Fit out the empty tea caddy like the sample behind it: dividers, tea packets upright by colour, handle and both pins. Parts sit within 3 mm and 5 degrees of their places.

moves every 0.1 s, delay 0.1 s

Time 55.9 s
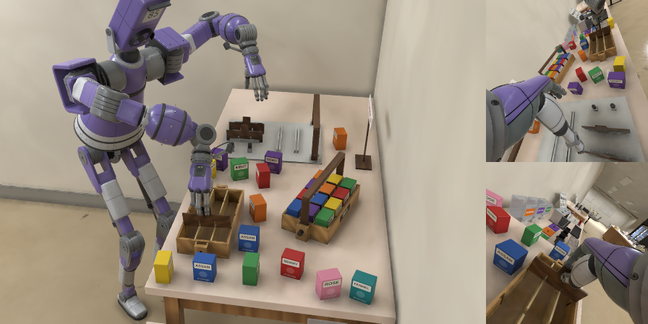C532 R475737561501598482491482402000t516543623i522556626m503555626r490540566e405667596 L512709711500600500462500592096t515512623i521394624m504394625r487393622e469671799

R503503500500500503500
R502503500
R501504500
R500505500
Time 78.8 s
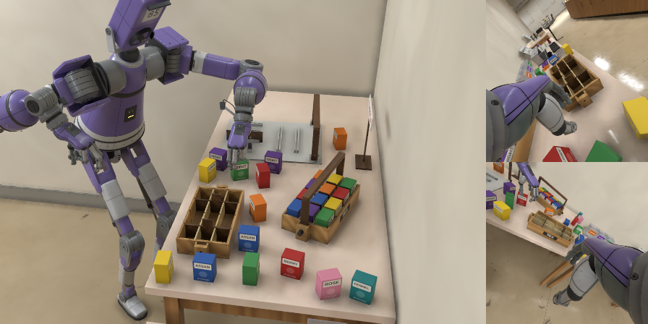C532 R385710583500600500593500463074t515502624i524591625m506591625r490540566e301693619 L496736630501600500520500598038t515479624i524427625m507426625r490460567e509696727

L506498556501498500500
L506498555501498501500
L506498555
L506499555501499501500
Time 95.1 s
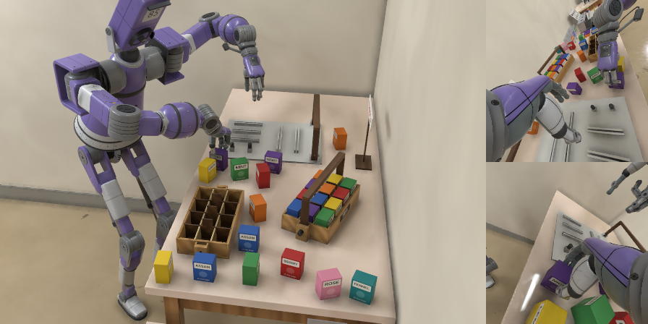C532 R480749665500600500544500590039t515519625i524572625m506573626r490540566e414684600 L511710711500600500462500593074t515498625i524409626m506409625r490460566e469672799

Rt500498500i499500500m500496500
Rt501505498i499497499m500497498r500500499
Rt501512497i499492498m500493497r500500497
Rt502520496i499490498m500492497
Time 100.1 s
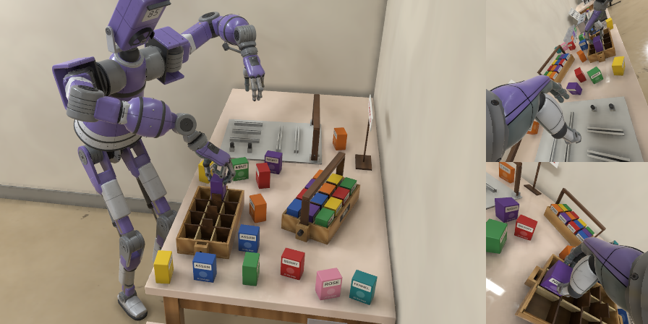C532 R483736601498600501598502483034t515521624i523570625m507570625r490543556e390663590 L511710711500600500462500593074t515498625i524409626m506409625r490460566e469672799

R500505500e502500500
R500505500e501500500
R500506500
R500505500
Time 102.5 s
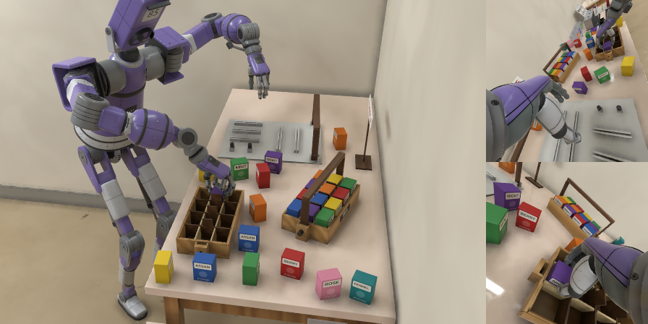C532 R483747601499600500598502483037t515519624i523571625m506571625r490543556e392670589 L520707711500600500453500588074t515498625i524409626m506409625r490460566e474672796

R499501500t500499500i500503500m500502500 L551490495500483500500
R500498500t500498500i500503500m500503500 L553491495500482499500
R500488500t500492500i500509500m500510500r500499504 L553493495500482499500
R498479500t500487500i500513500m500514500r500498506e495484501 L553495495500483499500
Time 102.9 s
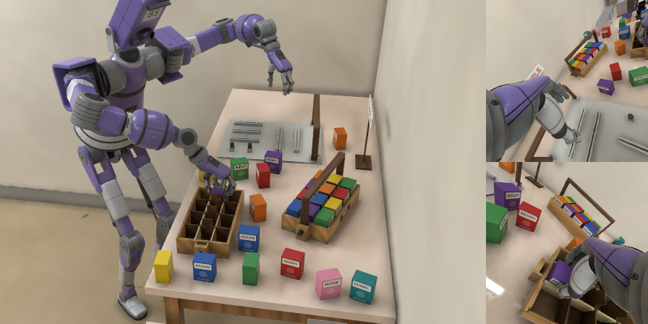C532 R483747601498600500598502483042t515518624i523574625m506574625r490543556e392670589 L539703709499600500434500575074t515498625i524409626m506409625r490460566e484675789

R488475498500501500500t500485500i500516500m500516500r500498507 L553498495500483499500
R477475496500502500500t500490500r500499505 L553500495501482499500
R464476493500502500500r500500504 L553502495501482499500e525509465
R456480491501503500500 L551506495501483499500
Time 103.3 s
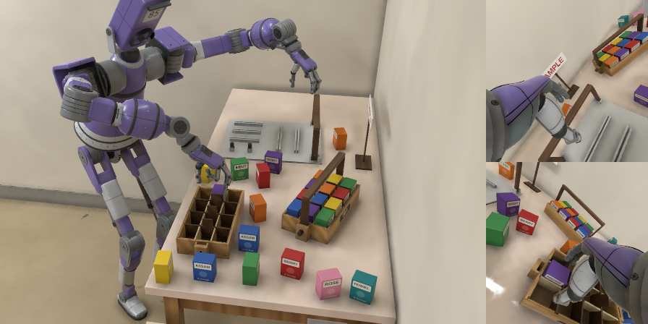C532 R476736600499600500598501481073t515503624i524591625m507591626r490540564e386663588 L562703707499600500417499556074t515498625i524409626m506409625r490460566e496681776

R452483491501503500500 L550512495501483498500
R450485492500503501500 L549519495500483498500
R450485492500503501500 L545525496500483498500
R449485491500503500500e442512504 L541532497501482499500
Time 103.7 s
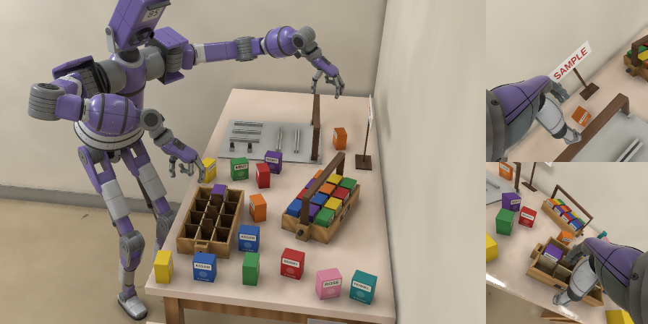C532 R455729596499600500597501476075t515502624i524591625m507592625r490541566e364660586 L583709705499600499406499533074t515498625i524409626m506409625r490460566e505684760

R449486491500502500500 L533539497501483499500
R448487491500502501500 L526545497501483498500
R449487491500503501500e446525516 L518548499501483498500
R449487491500503501500e449529520 L512548499500484498500
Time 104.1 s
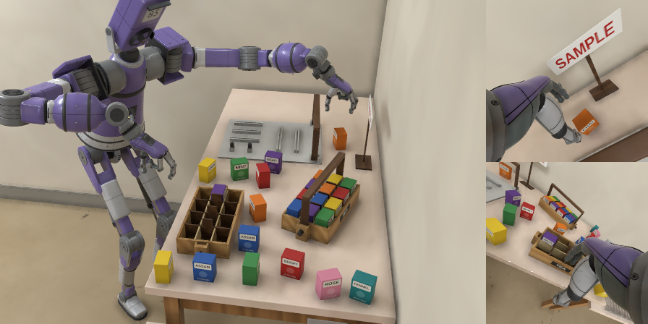C532 R433723592500600500596500472075t515502624i524591625m507592625r490541566e338666589 L596726704499600500400499508074t515498625i524409626m506409625r490460566e509689746

R449488490501503501500 L507540500500488498500
R449487490501503501500 L503530500500491499500
R448487491500503501500 L501516500
R448487491500503501500
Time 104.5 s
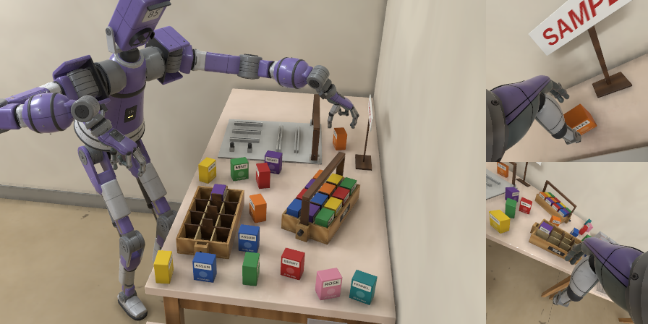C532 R412717588500600500595500468075t515502624i524591625m507592625r490541566e317679600 L599742704499600500400499491074t515498625i524409626m506409625r490460566e509695740

R449488491500503501500e470523532
R451488490500503501500 L500500500
R459490492
R470493494500501500500 L500500500
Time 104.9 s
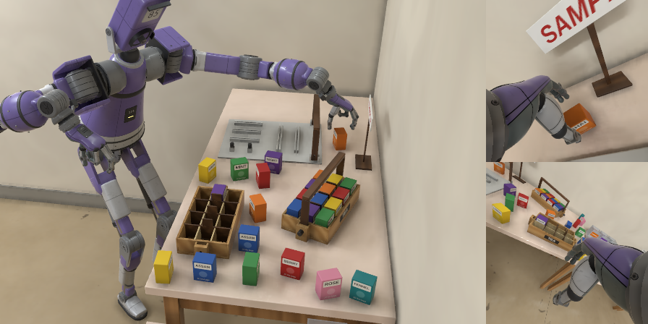C532 R390712584500600500593500464075t515502624i524591625m507592625r490541566e303690614 L599742704500600500400500491074t515498625i524409626m506409625r490460566e509696740

R484497497
R494499499
hold
hold
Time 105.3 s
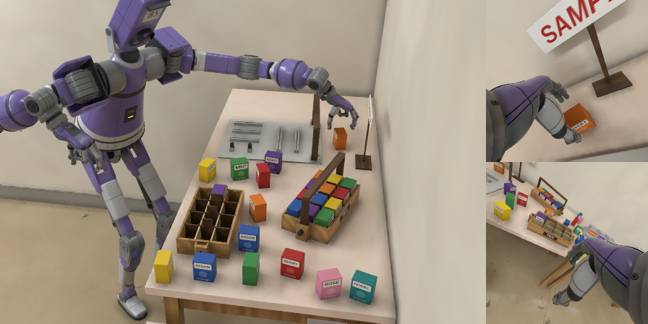C532 R384710583501600500593499463075t515502624i524591625m507592625r490541566e300693619 L599742704500600500400500491074t515498625i524409626m506409625r490460566e509696740

L500507501501499500500t500498500i500502500m500503500e500499499
L500513501t500493500i500507500m500508500
L500515500t500489500i500511500m500512500
L500515500t500489500i500511500m500512500
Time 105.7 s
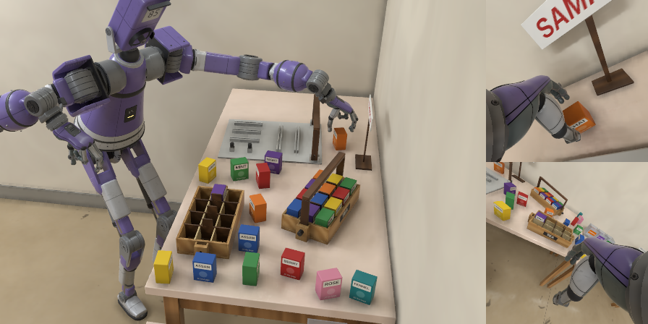C532 R384710583500600500593500463075t515502624i524591625m507592625r490541566e300693619 L599746704500600501400500491066t515494625i524413626m506414625r490460566e509696740

L500509500t500490500i500511500m500512500
L500503500t500490500i500512500m500512500
L500501500t500491500i500506500m500505500
Lt500492500i500506500m500505500
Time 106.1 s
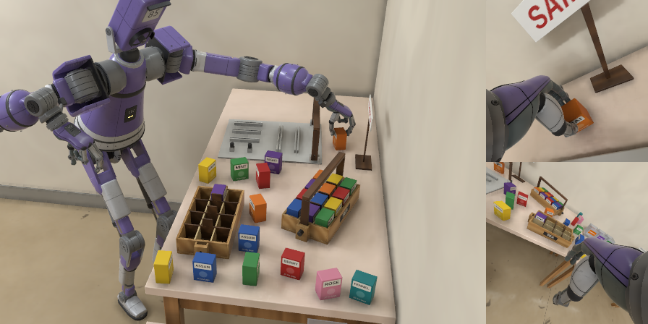C532 R385710583500600500593500463075t515502624i524591625m507592625r490541566e300693619 L599749704500600501400500491039t515482625i524428626m506428626r490460566e509698739

Lt500498499i500502499m500502499
Lt501491498i499506499m500507498r500500498
Lt501484495i499509497m500510496r500500497
Lt501482496i499509498
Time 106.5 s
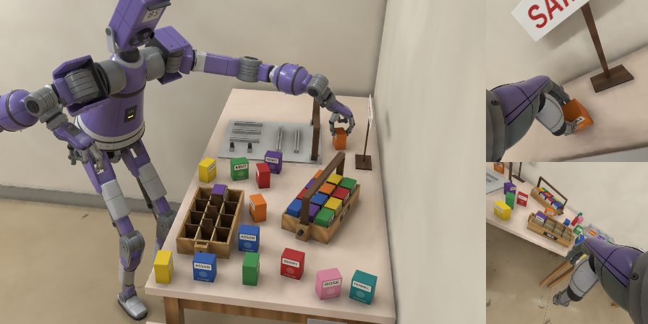C532 R385710583500600500593500463075t515502624i524591625m507592625r490541566e300693619 L599749704500600501400500491036t515480624i524429625m506430625r490460565e509698739

L500497499t501480496i499511498m500511497r500500497
L500485499t501480496r500500497
L500471500
L500458501r500500497
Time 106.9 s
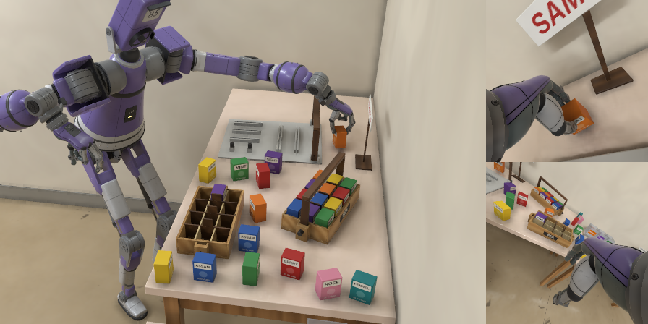C532 R385710583500600500593500463075t515502624i524591625m507592625r490541566e300693619 L599745704500600500400500491034t515480624i524431625m507431625r490460561e509697739

R500500500 L500452501
L500448500
L500448499r500499498
L500448499
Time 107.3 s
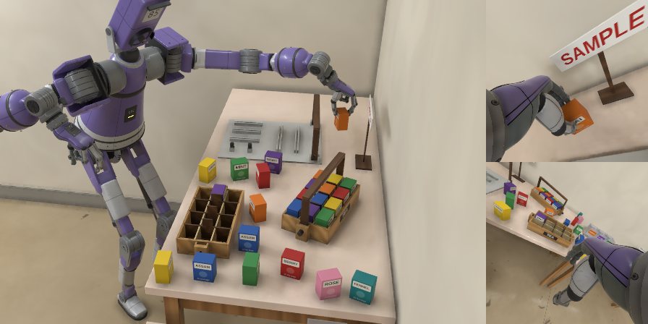C532 R385710583500600500593500463075t515502624i524591625m507592625r490541566e300693619 L599724704500600500400500491034t515480624i524431625m507431625r490460559e510690740

L500451500e502473490
L500459500r500499499
L499470500
L500485500
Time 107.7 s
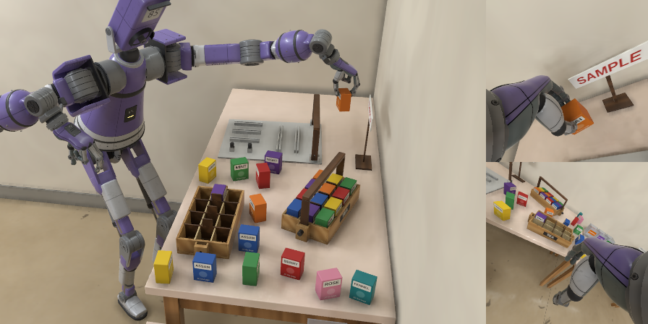C532 R385710583500600500593500463075t515502624i524591625m507592625r490541566e300693619 L599705704500600500400500491034t515480624i524431625m507431625r490458557e511679736

Lt502480495r500499499
L500500500
hold
hold
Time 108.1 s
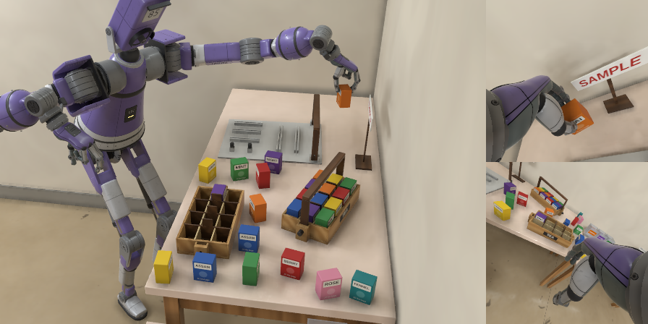C532 R385710583500600500593500463075t515502624i524591625m507592625r490541566e300693619 L599703704500600500400500491034t515480624i524431626m507431625r490457556e511677735

hold
B500499502
B501496504
B501493507
B501489510
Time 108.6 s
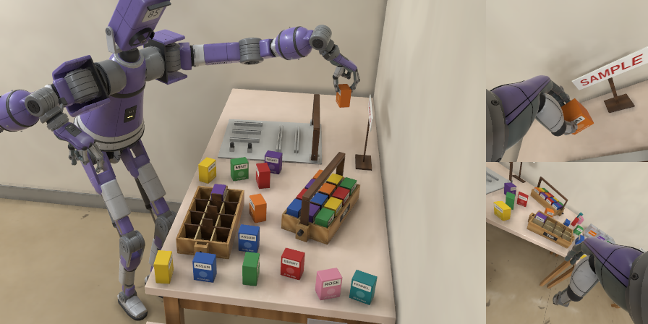C532 R385710583500600500593500464075t515502624i524591625m507592625r490541566e300693618 L598703705500600500401500490034t515480624i524431626m507431625r490457556e510678735

B502486514
B502484517
B502482519
B503479521
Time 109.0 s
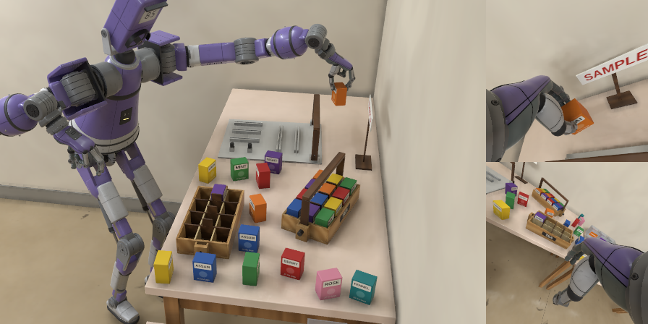C532 R387710577500600500595500468075t515502624i524591625m507592625r490541566e301693610 L594703709500600501401500485034t515480624i524431626m507431625r490457556e506678735

B504476524
B504474527
B504472529
B504470531
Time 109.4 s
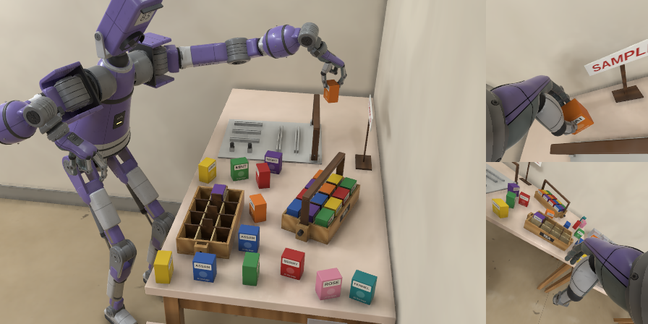C532 R390710569500600500597500475075t515502624i524591625m507592625r490541566e302693596 L587703716500600500402500478034t515480624i524431626m507431625r490457556e497678736

B505468533
B506466535
B506464536
B506463537
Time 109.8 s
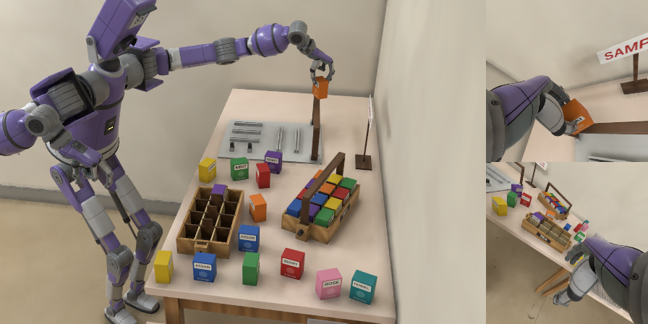C532 R396710558500600500599500485075t515502624i524591625m507592625r490541566e305693576 L577703724500600500405500468034t515480624i524431626m507431625r490457556e486678735

B506462539
B506462540
B506462540
L501500500 B506461540
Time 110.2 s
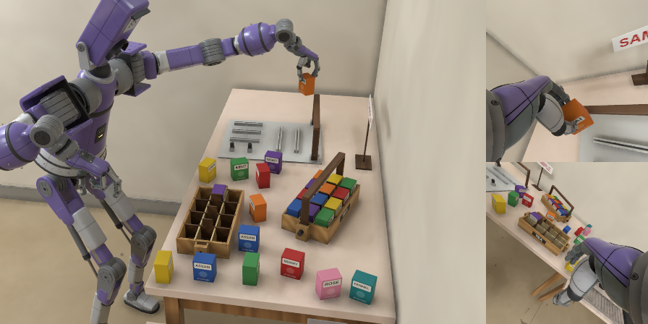C532 R404710546500600500600500497075t515502624i524591625m507592625r490541566e312693554 L564703733500600500410500457034t515480624i524431626m507431625r490457556e473678732

B506460541
B506460541
B507460541
B507461540
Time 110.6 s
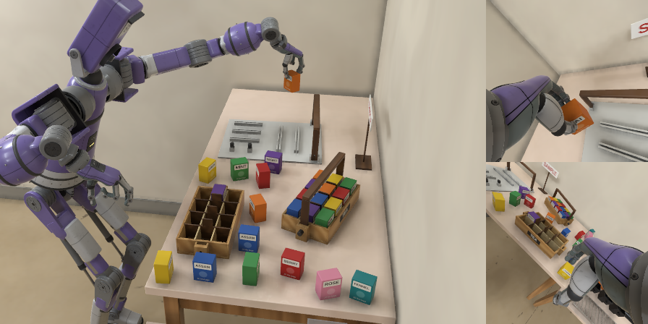C532 R414710535500600500600500509075t515502624i524591625m507592625r490541566e321693532 L550703740500600500416500446034t515480624i524431626m507431625r490457556e459677728

B506462539
B506463538
B506464537
Lm499511496 B505465536
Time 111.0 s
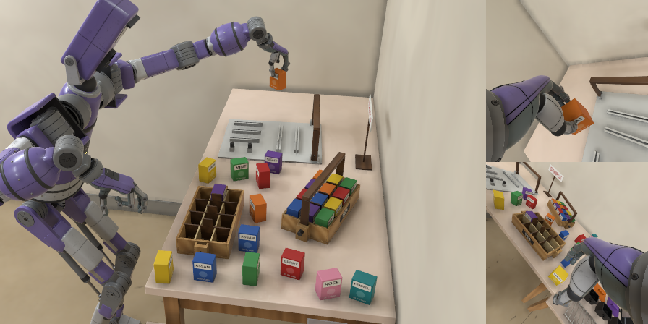C532 R425710526500600500598500521075t515502624i524591625m507592625r490541566e333693511 L536703745500600500422500437034t515480624i524431626m507431625r490457556e447677723

B505467534
B505469532
B504471530
B504472529
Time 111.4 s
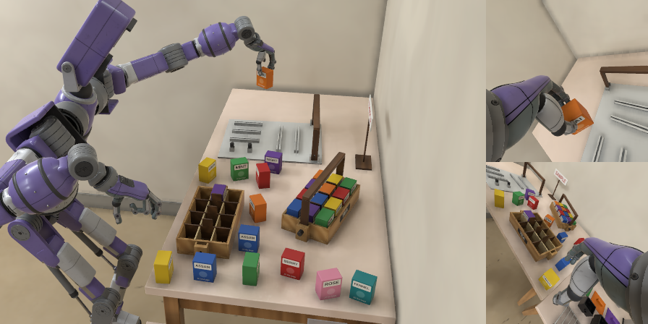C532 R436710518500600500595500532075t515502624i524591625m507592625r490541566e348693491 L522703748500600500430500429034t515480624i524431626m506431625r490457556e435677715

B504474526
B503477523
B503481520
B502483518
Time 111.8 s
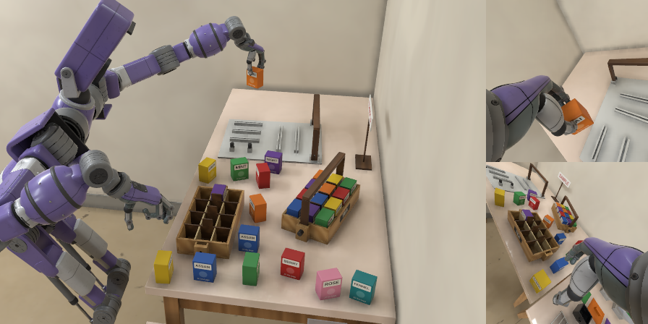C532 R444710514500600500592500538075t515502624i524591625m507592625r490541566e358693481 L513703749500600500435500424034t515480624i524431626m506431625r490457556e428677710

B502486515
B502489512
B501491509
B500494506
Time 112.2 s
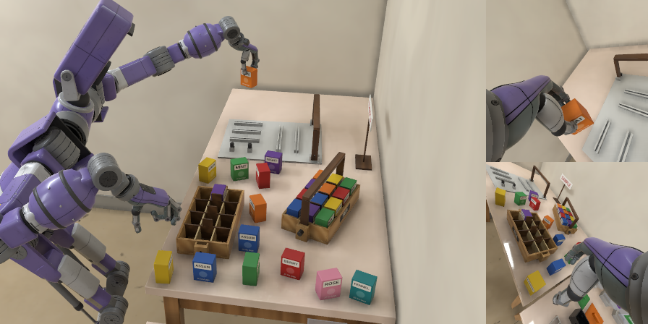C532 R448710512500600500591500542075t515502624i524591625m507592625r490541566e364693476 L508703750500600500438500421034t515480624i524431626m506431625r490457556e425677708

hold
hold
hold
hold
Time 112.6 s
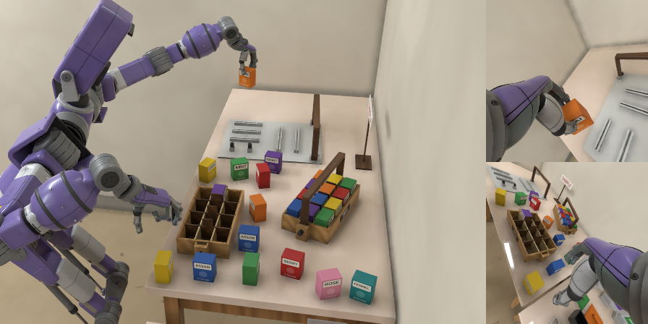C532 R448710512500600500591500542075t515502624i524591625m507592625r490541566e364693475 L507703750500600500438500421034t515480624i524431626m506431625r490457556e424677707

hold
L498501484500503500500
L495502468500505500500
L491504457500507500500
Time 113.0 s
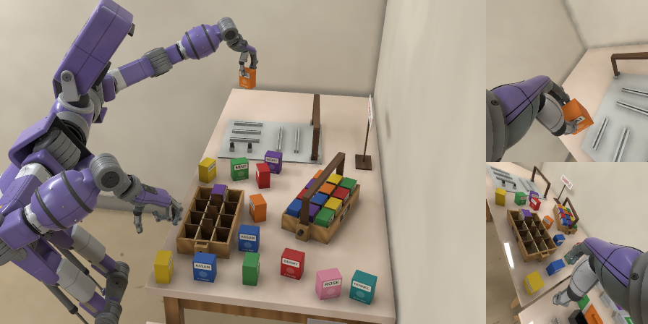C532 R448710512500600500591500542075t515502624i524591625m507592625r490541566e364693475 L507703746500600501436500423034t515480624i524431626m506431625r490457556e423679709

L490504450500508500500
L490504447499509501500
L491504447499509501500e490503506
L491505446499509501500
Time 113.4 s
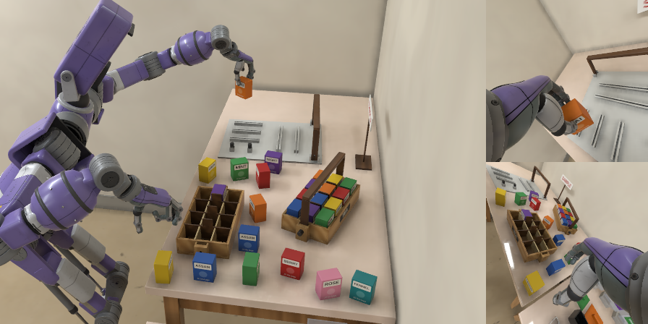C532 R448710512500600500591500542075t515502624i524591625m507592625r490541566e364693475 L503705724500600501427501431034t516480624i524431626m506431625r490457556e416684714

L491504447499509501500
L491505446499509500500
L491504445499509500500
L491504447499509501500
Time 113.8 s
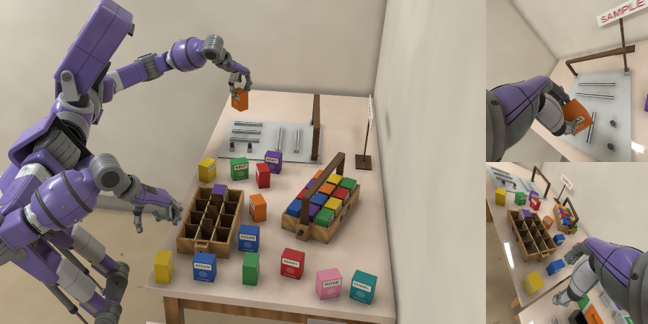C532 R448710512500600500591500542075t515502624i524591625m507592625r490541566e364693475 L499707701501600501419501442034t516480624i524431626m506431625r490457556e414686715

L491504446499509501500
L491505446499509501500t500480495e513502491
L491505445499509500500e515501489
L491504446500509500500
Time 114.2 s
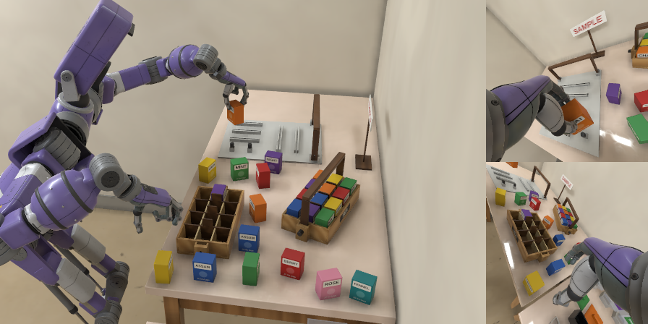C532 R448710512500600500591500542075t515502624i524591625m507592625r490541566e364692475 L495709675500600501411501454034t515480624i524431626m506431625r490457556e420688711

L491505447500509501500
L492505447499509501500
L492504447499509500500
L491505446500510500500e522502477
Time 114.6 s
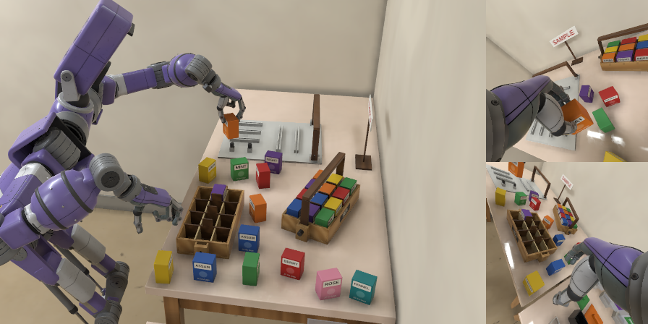C532 R448710512500600500591500542075t515502624i524591625m507592625r490541566e364692475 L492710655500600500406500465034t515480624i524431626m506431625r490457556e427690705

L491505446500509500500e522499476
L491504447499509500500e521492475
L491505446499509501500t502480495e522492471
L491504447500509500500e520490471
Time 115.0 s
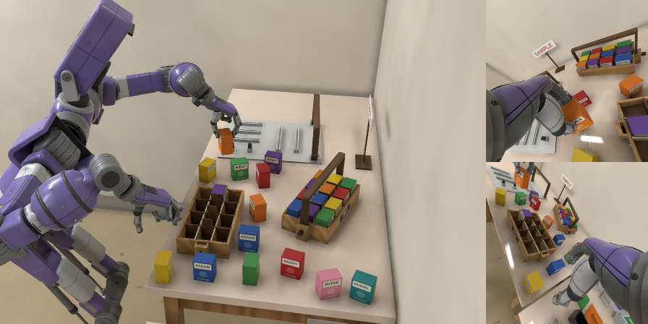C532 R448710512500600500591500542075t515502624i524591625m507592625r490541566e364693475 L488712631500600500402500478034t515480624i524431626m506431625r490457556e436689694

L491506446500509500500e520489467
L491505447500509500500e518493466
L491506447499509500500e517500462
L492506447499509500500e515502461
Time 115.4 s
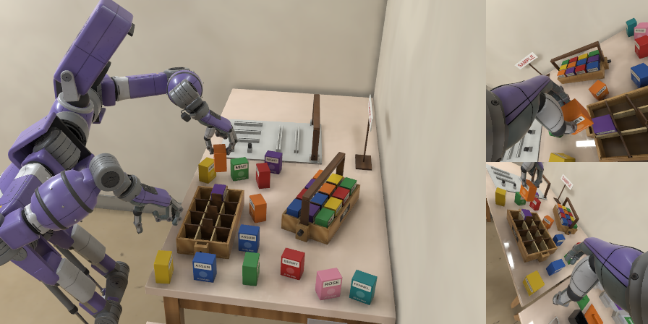C532 R448710512500600500591500542075t515502624i524591625m507592625r490541566e364693475 L484715608500600501400500492034t515480624i524431626m506431625r490457556e445685680

L492507448500509500500e512502461
L491507447500509500500e510499459
L491509447499509500500e508491462
L492512451499509500500e505493464
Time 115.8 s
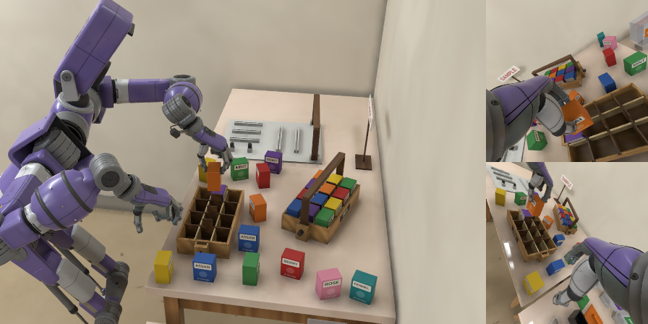C532 R448710512500600500591500542075t515502624i524591625m507592625r490541566e364692475 L481718585500600501400500505034t515480624i524431626m506431625r490457556e451685663

L493512456499508499500e502500467
L495515470499506499500
L497516485500504500500
L499510495
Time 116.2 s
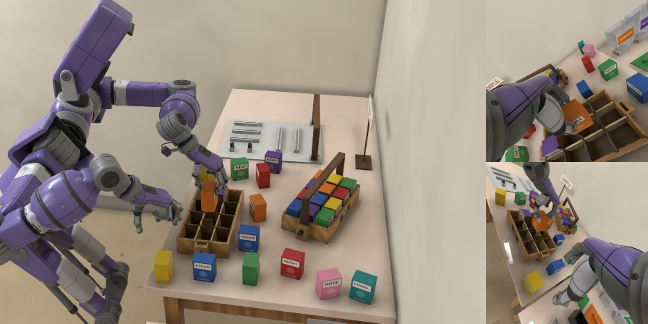C532 R448710512500600500591500542075t515502624i524591625m507592625r490541566e364692475 L478724569500600500401500515034t515480624i524431626m506431625r490457556e452685649

hold
hold
hold
L500501500
L500503500
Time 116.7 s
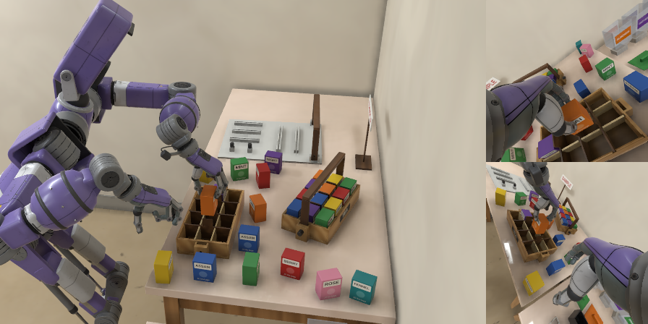C532 R448710512500600500591500542075t515502624i524591625m507592625r490541566e364692475 L478726568500600500401500516034t515480624i524431626m506431625r490457556e452686648

L500504500
L501504500
L501505500
L500505500
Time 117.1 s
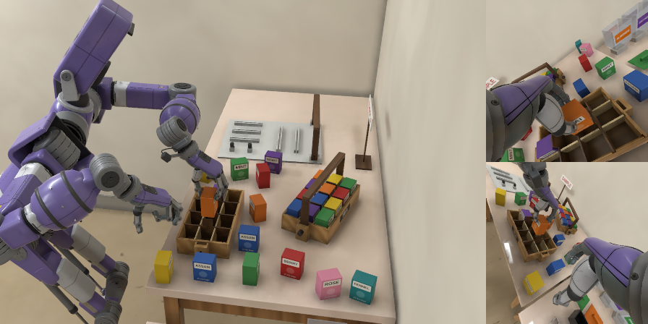C532 R448710512500600500591500542075t515502624i524591625m507592625r490541566e364692475 L478728568500600500401500516034t515480624i524431626m506431625r490457556e452687648

L499506500
L500506500
L500506500
L500505500
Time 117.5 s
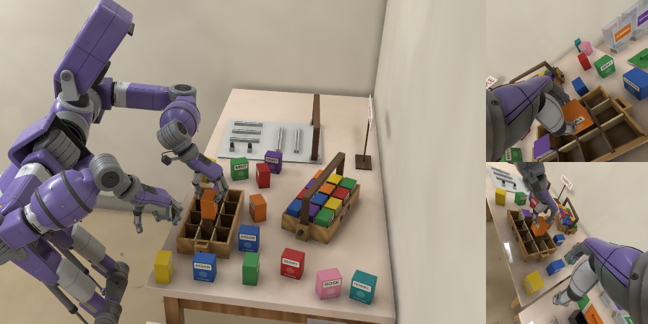C532 R448710512500600500591500542075t515502624i524591625m507592625r490541566e364692475 L478730568500600500401500516034t515480624i524431626m506431625r490457556e452688648

L500505500
L500506500
L500506500
L500506500
